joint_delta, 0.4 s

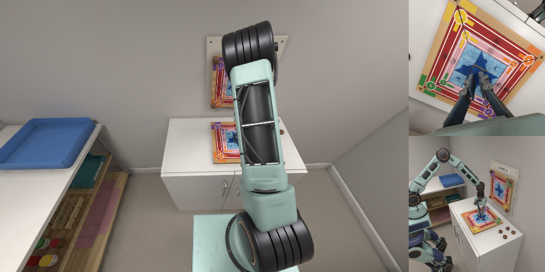R joints -12 45 -27 100 30 42 103, 532 -74 863, 0 0 -100, -71 70 0, 12. Torso joints 378. Base. Camera -4 133 1509, 63 -1 -77, -2 -100 0

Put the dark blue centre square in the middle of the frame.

R507511511504509479487488
